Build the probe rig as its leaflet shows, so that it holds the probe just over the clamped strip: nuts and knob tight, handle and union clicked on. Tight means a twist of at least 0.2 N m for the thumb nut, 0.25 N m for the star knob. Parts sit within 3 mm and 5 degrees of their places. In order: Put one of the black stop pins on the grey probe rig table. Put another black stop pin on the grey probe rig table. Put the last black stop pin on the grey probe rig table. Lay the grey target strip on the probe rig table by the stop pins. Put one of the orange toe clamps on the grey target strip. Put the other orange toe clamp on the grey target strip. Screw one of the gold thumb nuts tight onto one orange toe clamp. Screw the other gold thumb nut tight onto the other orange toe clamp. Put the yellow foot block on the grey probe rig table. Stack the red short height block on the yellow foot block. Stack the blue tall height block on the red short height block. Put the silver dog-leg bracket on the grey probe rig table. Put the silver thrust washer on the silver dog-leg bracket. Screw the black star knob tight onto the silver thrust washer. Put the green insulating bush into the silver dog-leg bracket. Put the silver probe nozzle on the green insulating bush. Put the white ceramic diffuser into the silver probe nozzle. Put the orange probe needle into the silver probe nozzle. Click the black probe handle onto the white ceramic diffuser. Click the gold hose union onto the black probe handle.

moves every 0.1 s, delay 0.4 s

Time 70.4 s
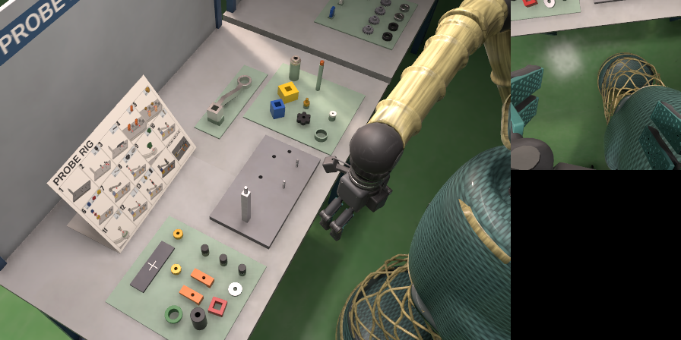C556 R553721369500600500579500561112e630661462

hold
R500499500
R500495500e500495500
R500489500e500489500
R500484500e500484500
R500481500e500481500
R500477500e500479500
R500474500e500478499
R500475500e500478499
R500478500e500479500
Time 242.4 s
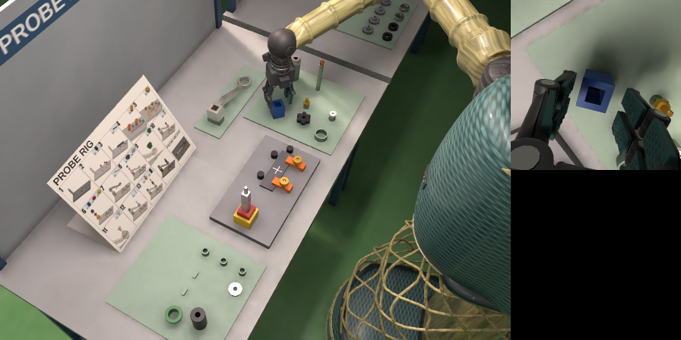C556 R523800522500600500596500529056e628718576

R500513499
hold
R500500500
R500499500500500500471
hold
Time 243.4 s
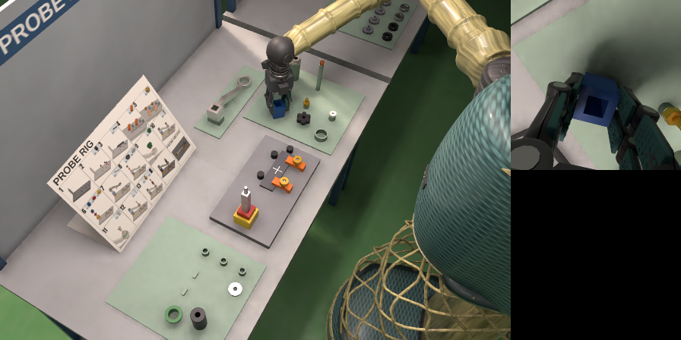C556 R523807521501600499596499530039e626720575

R494468475500494500500e488492498
R491466463500492500500
R489468457500491500500
R489470456500491500500
R489471456500491500500
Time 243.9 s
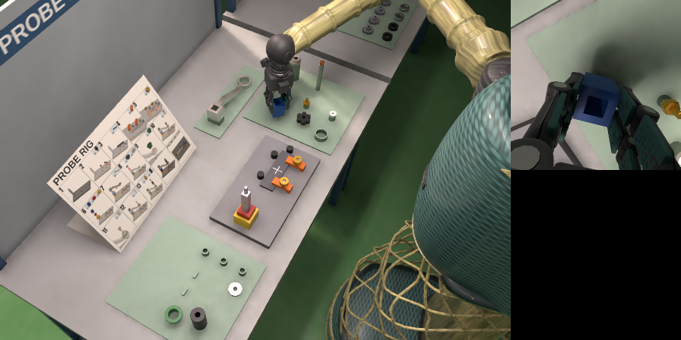C556 R522801518501600500594499533040e625719575

R490472456500490500500e465491488
R489473455500490499500e464494487
R489474455500491499500
R489474454500491500500
R489475454500491501500
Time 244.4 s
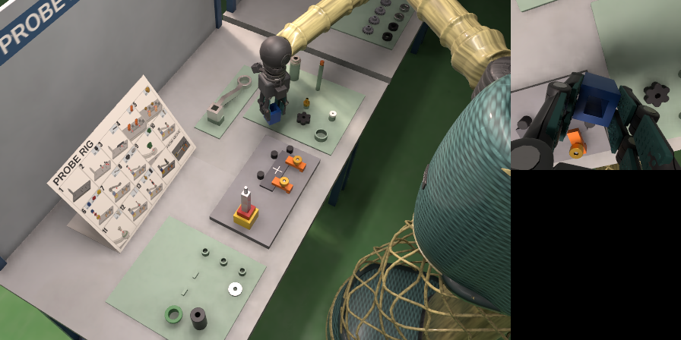C556 R516783493501600500587499550040e607712570

R489475454499491500500e463489479
R488476454499490500500e463492478
R488477454500490500500e462490475
R488477454500491500500e463487474
R490480452500491500500e463489471
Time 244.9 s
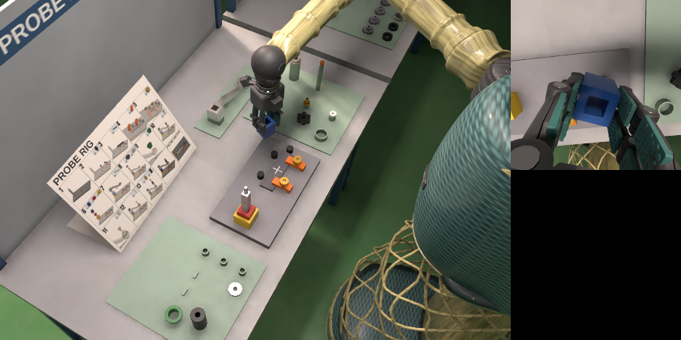C556 R511771471501600501578499563040e591708563

R488479452500491500500e463489469
R488482452500491500500
R488484452499491500500
R488488451499491501500
R488495452500491501500e469498465
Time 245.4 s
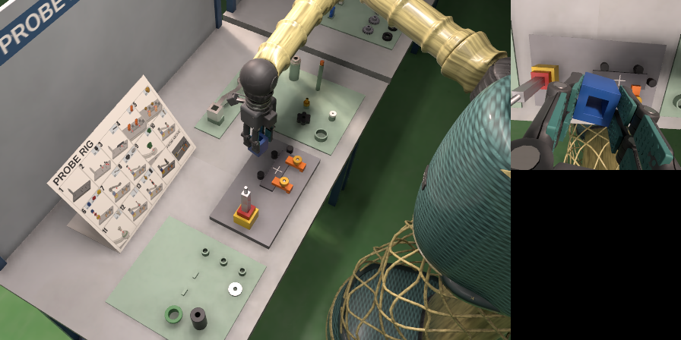C556 R505759446501600501566499576040e571702549

R491510464500492500500
R495525479500495500500
R498527493
R500522499499499501500
R501512501
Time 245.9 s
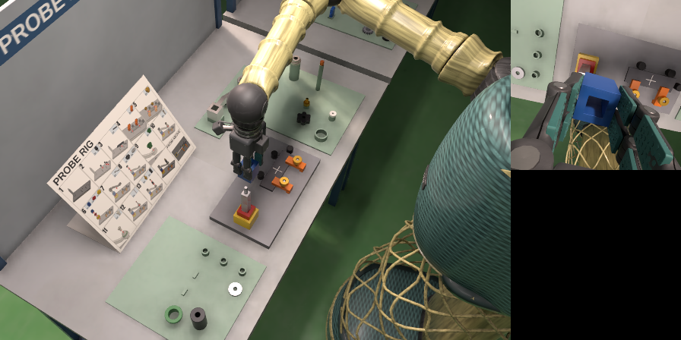C556 R498755419501600501551498586040e550698527

R501504500
hold
hold
R500503500
R500506500500500499500
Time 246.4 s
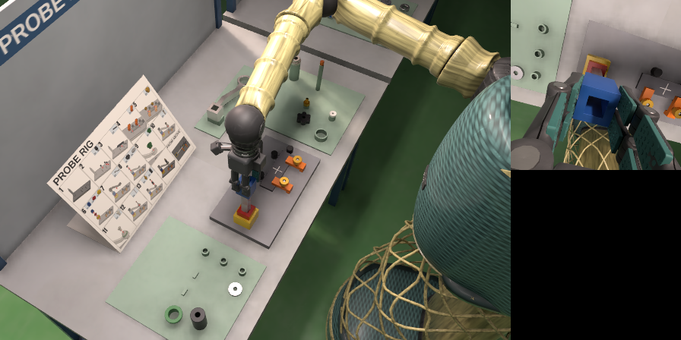C556 R498765417501600500549499587040e549703526

R500507499
R500506499
R500504500
hold
hold
hold
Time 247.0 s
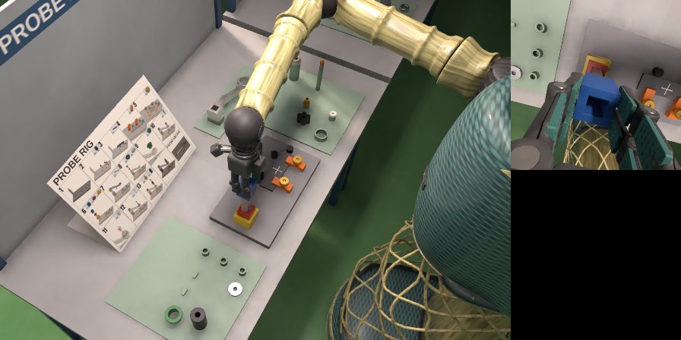C556 R497767417502600500549499587040e548704526

R500509499e500508501
R500520500e499515500
R501526500
R501526500
R501528500
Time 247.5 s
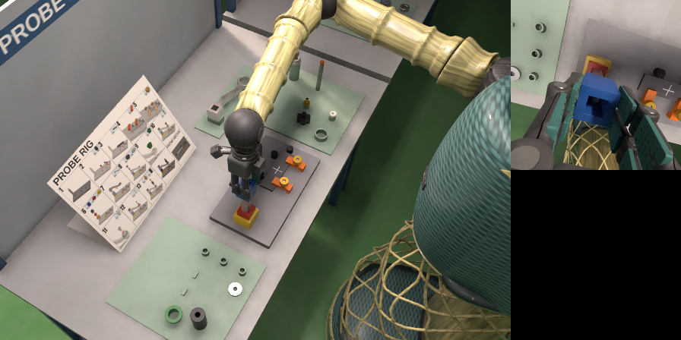C556 R497769417501600500549499587040e548706526

R501527500
R501524500
R501518500e501513501
R501509500e500508500
hold
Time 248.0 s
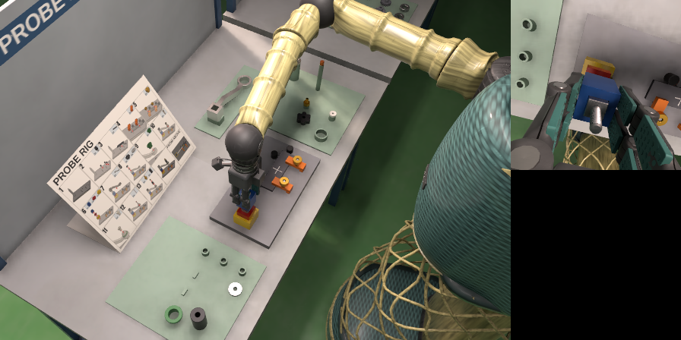C556 R498782417501600500549499587040e548712526

hold
hold
R501501500500500500513
hold
hold
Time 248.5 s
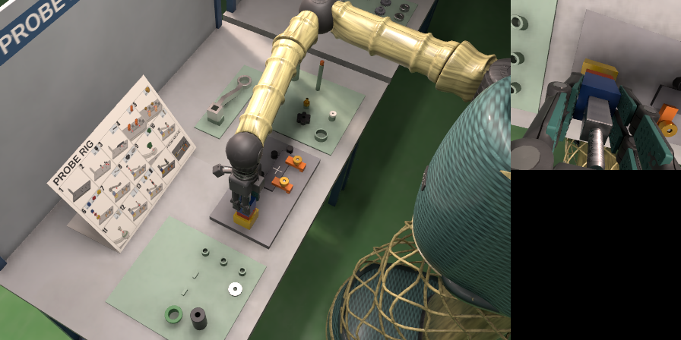C556 R498789417501600500549499587040e548717525

hold
R500497499
R500484499500501500500
R500469500500503500500
R499456502500508500500e502478503
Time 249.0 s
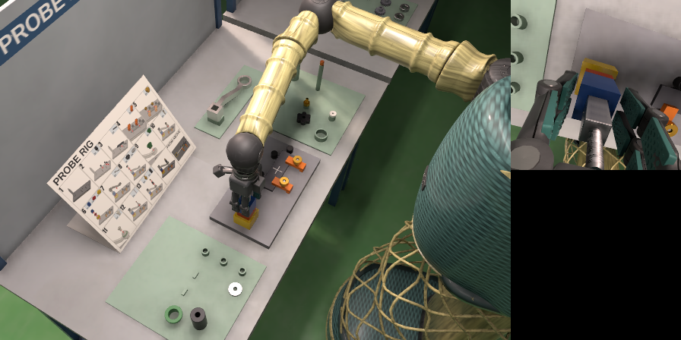C556 R498789417501600500549499587053e548717525

R500449503500512500500e503476503
R499446505500514500500e505472505
R499447508500514500497e507472506
R497444513500514500500e509469507
R498448517500515499497e511473509
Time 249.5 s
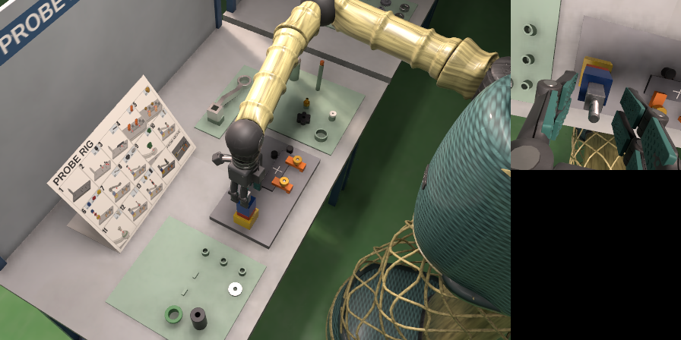C556 R498774417501600500556499583053e548711526

R497452525500515499500e515475513
R495457533501515500497e519478517
R493468542501514500500
R493479548500514500500
R492490553500515500500
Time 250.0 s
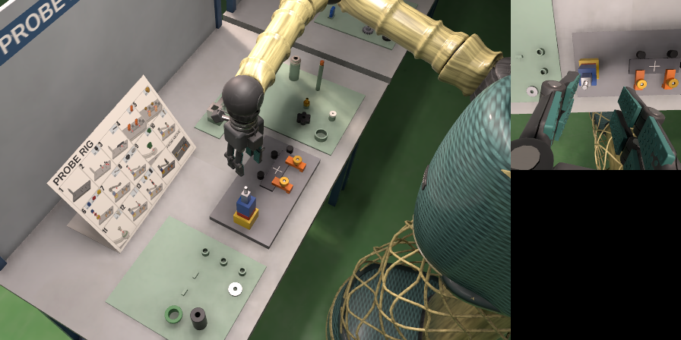C556 R497746424501600499576500565047e553696530

R492500554500515500495e527505526
R492509553501514500500e525510524
R492516552501514500500
R492521551501515500500
R493525549500515500497
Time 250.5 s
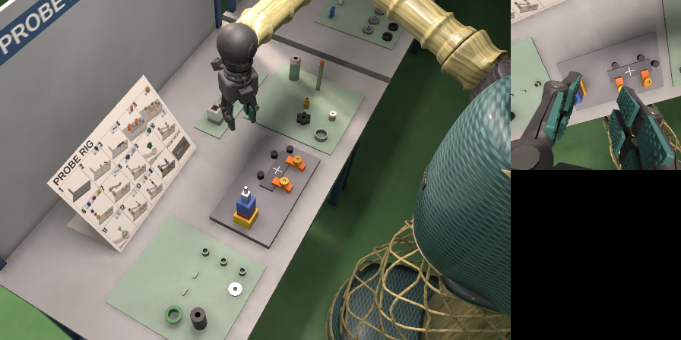C556 R493734449501600499591500542041e566688542

R493527548500514500500
R493529547501514500500e519518515
R493530545501515500500
R494532543501515500500
R494534543501515501500
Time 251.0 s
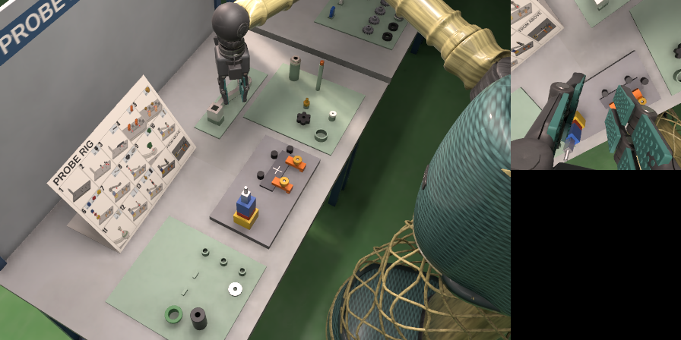C556 R488744477501600499599499516036e579694554

R494536542500514501500
R494536541500514501500
R494537540501514500500
R494538539501515500500e508519505
R494540538501515501500
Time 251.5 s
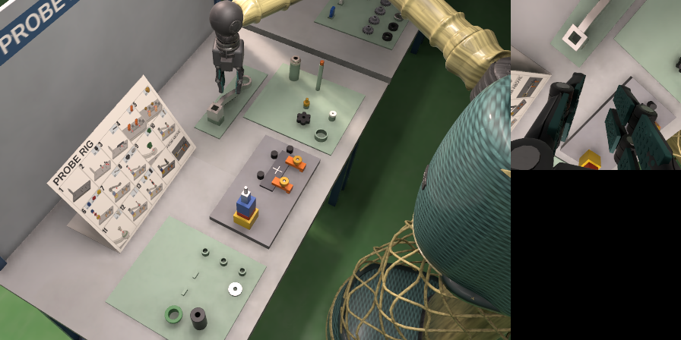C556 R485762501501600500599499488036e588702561

R495541535500514501500
R496539531500513501500
R498533520501510500500
R498524509501506500500
R499513502
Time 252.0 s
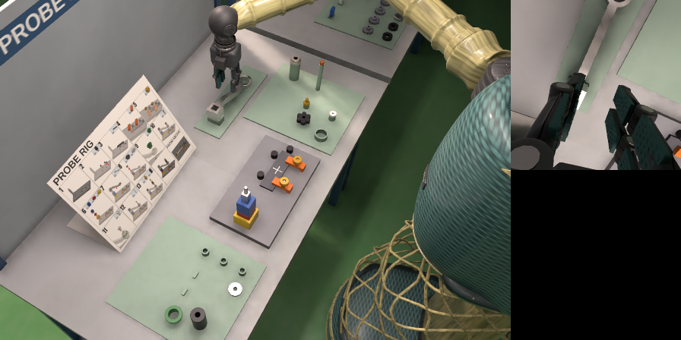C556 R482782523501600500593499462036e594711564

hold
hold
hold
R499506497500500501500
R498514496
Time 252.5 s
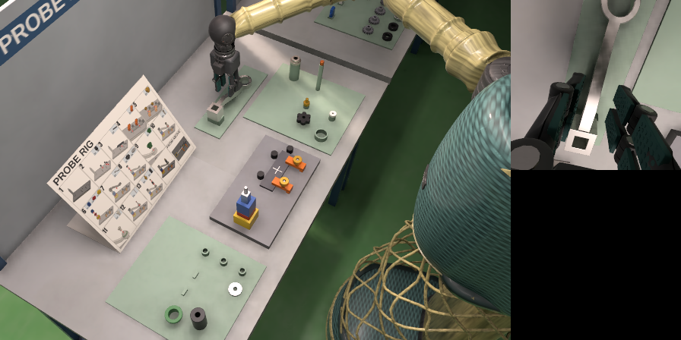C556 R481796531501600500587499451036e594717564

R498520497e497511498
R499521498e500512499
R500520499
R500515499
R500509499
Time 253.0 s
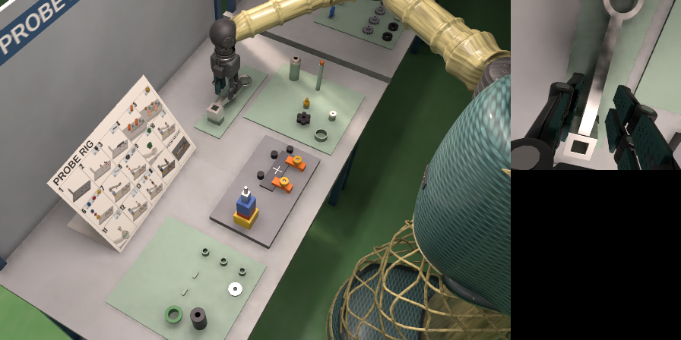C556 R480801530500600500587500451036e593719564

hold
hold
R500499499500500500470
hold
hold
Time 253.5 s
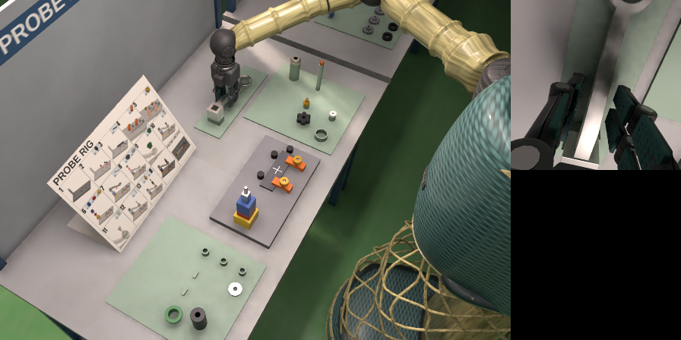C556 R480808530500600500587500451036e593722563

hold
hold
hold
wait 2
R501497499
R502487494
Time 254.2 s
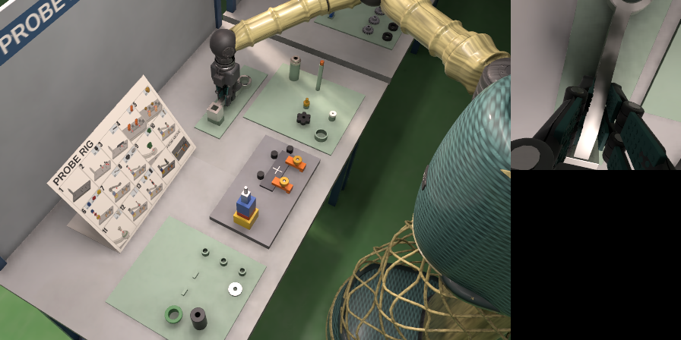C556 R480808530500600500587500451016e593722563

R503474487
R506466475
R510464463
R512466457e499489500
R512468456e496492498
R513471455
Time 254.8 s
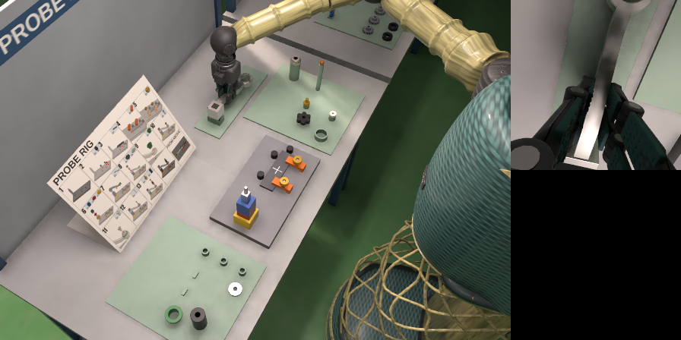C556 R481799524500600500587500451016e593718564

R512472454
R513475453
R512473453
R513475453
R513475452e484490490
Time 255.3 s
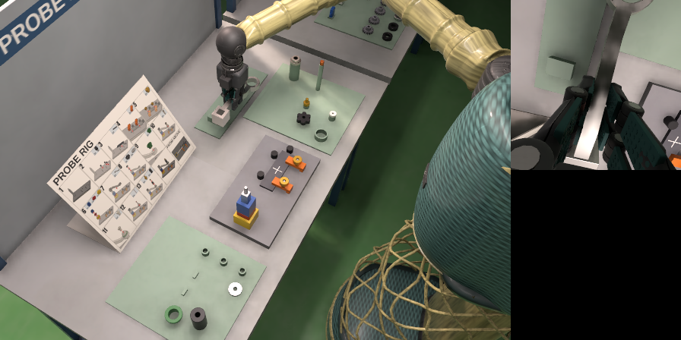C556 R488784501500600500587500451016e591712563

R513476452e482493489
R513477452500500499500
R512477452
R513481450
R513481450
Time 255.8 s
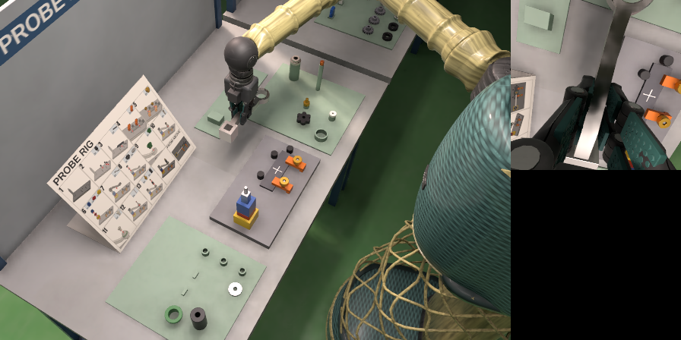C556 R494772479499600500587501451016e585707560

R514484451e475493479
R514489450e475496479
R513496451e473499476
R510510462e478502480
R506525477500500499500e485512487
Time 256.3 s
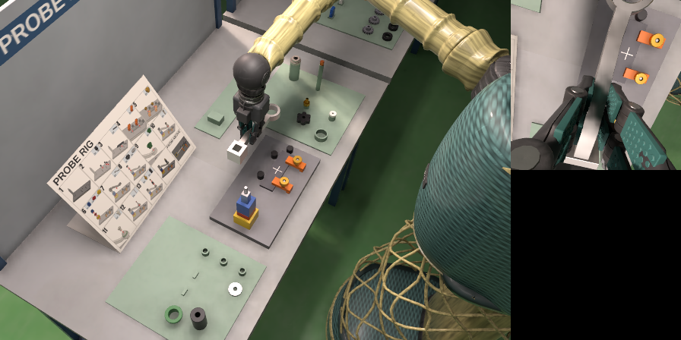C556 R502761450500600500587500450016e571701549

R502527491
R501523499
R501512501
hold
R500498499
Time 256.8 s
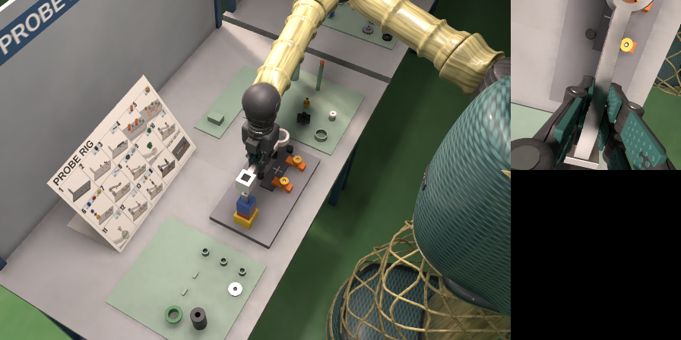C556 R507767433501600501587499450016e562702541

hold
hold
R500502499500499501500
R499505498
R499506499499500501500
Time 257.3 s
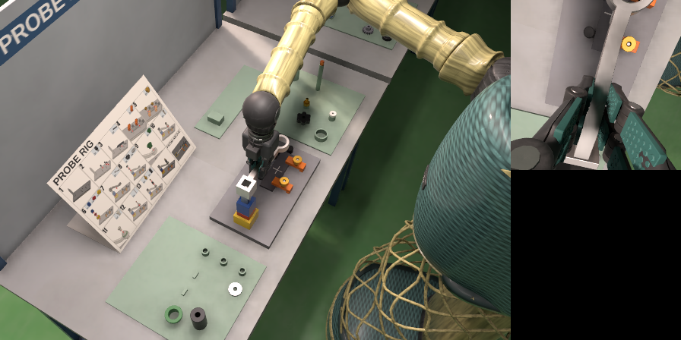C556 R507771433501600500587499450016e561705541

R499504500
R500502500
hold
hold
hold
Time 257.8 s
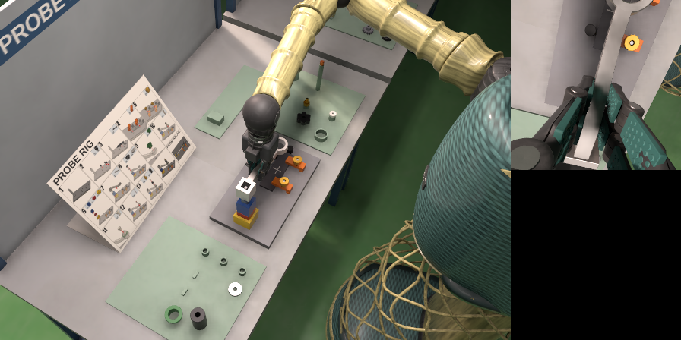C556 R506774433499600499587500451016e561707541

R500508499
R500517499
R500521499
R500517499e499512500
R500508499
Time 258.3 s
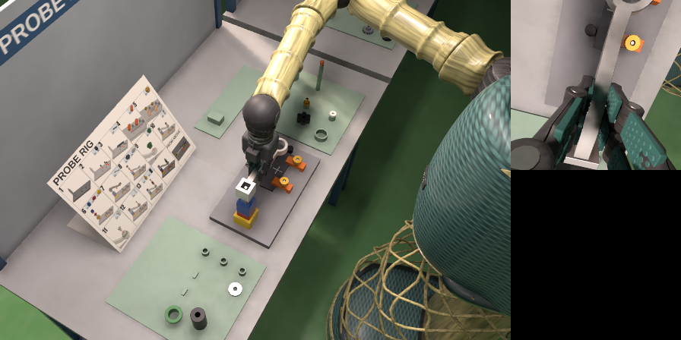C556 R506775433499600499587500451016e561707541

R500501499
hold
R500499499
R500500499500500500513
hold
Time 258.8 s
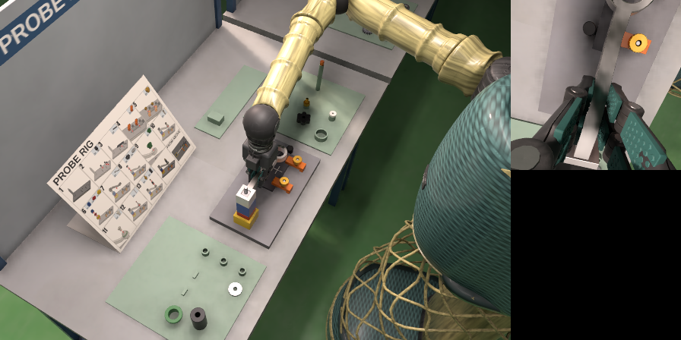C556 R506783433499600499587500451016e561712541

hold
hold
R500498500
R500486500
R500471499
R500458497500499500500
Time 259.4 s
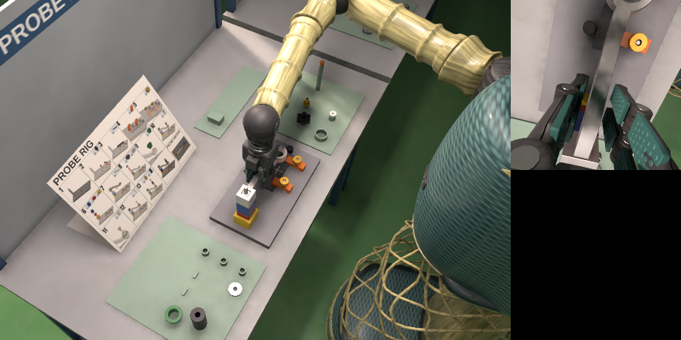C556 R506783433499600499587500451029e561712540

R499452494500497500503e498476496
R496454482500496500500e489477486
R493463469501496499507e479481476
R489480456501496499500e470489465
R488499450501496499506e467498460
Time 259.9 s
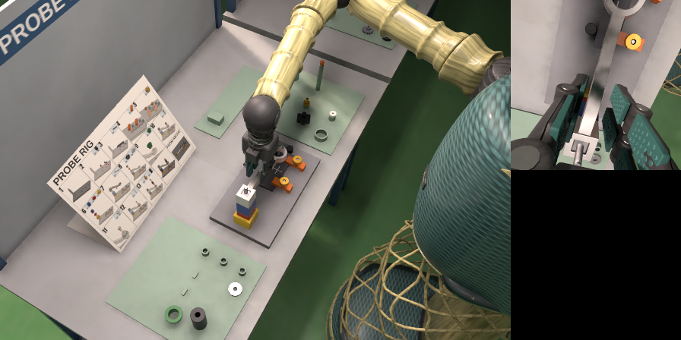C556 R506772433499600499587500451029e561706540

R488514449500496500500e467506457
R488522451500496500506e470511459
R489527453500496500500e473514460
R490531455500496501503e476517461
R490534457499497501500
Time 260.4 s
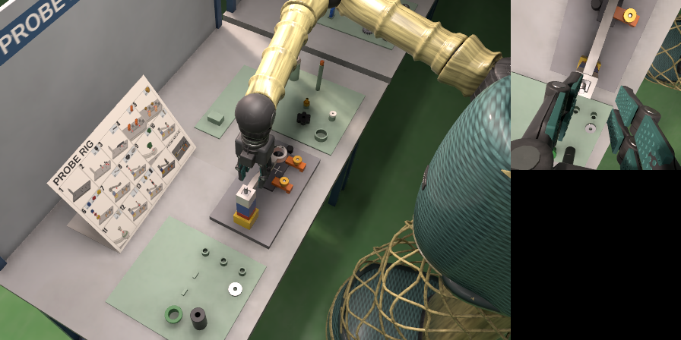C556 R502757415500600500591500458045e549698526

R490536459499497500500
R490539462500496500500
R491540463500496501500
R492542465499496501500e488528466
R492544467499496501500e490529467
